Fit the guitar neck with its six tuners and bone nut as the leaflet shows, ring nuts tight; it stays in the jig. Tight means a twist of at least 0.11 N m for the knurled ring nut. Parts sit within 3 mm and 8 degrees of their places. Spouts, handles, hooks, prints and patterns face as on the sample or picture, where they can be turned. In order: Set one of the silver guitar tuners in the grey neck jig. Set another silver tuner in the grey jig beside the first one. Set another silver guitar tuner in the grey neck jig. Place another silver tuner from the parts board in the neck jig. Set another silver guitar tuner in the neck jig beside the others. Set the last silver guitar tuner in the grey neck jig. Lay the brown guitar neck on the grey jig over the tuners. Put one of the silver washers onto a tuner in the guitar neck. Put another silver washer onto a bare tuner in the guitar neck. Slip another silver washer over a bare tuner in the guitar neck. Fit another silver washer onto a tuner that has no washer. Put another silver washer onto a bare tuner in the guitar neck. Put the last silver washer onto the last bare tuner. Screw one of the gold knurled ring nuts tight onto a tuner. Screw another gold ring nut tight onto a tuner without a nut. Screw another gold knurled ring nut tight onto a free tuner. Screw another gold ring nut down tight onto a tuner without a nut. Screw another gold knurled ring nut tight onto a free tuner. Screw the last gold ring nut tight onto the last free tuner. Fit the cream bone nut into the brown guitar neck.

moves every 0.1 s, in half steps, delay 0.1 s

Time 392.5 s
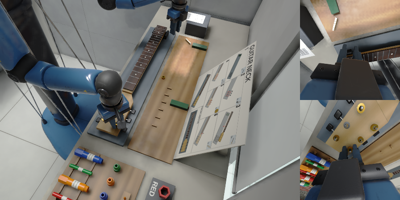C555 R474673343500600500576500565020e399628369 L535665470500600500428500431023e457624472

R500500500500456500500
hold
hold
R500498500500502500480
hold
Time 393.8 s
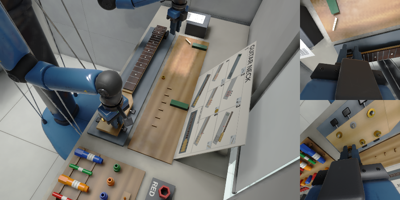C555 R474673343500600500581500558014e400628369 L535665470500600500428500431023e457624472

R500502500500616500500
R500502500500616500500
R500502500500616500500
R500502500500616500500
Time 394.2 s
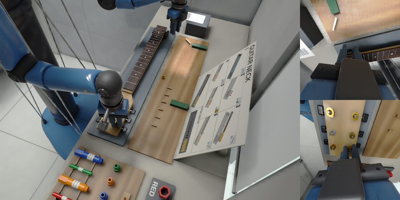C555 R474673343500600500599500485014e400628369 L535665470500600500428500431023e457624472

R500502500500618500500
R500502500500618500500
R500502500500618500500
R500502500500616500500
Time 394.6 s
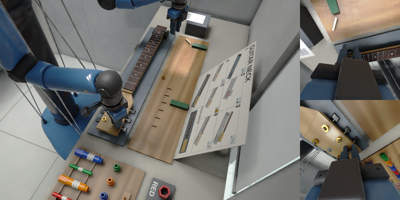C555 R474673343500600500549500413014e400628369 L535665470500600500428500431023e457624472

R500502500500616500500
R500502500500618500500
R500502500500618500500
R500502500500616500500
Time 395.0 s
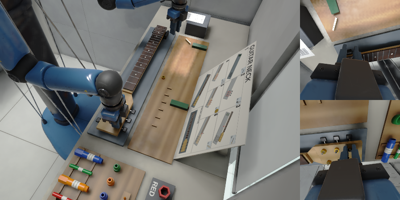C555 R474673343500600500463500407014e400628369 L535665470500600500428500431023e457624472

R500502500500616500500
R500502500500616500500
R500502500500618500500
R500502500499618498500
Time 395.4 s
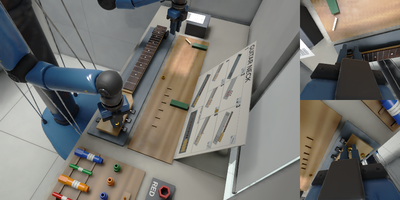C555 R474673343500600500404500471014e400628369 L535665470500600500428500431023e457624472

R500502500499616498500
R500502500500616500500
R500502500500618500500
R500502500500618500500
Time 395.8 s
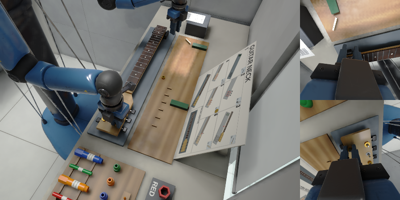C555 R474673343500600500417500556014e400628369 L535665470500600500428500431023e457624472

R500502500500618500500
R500502500500616500500
R500502500499608498500
R500500500499568498500
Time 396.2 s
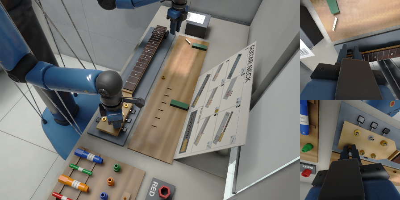C555 R474673343500600500492500600014e400628369 L535665470500600500428500431023e457624472

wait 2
R500500500500500500500
R500500500500500500510
R500500500500500500505
hold
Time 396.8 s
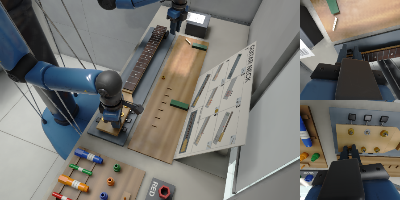C555 R474673343500600500512500599014e399628369 L535665470500600500428500431023e457624472

hold
R500500500500492500500
R500500500500450500500
R500500500500406500500
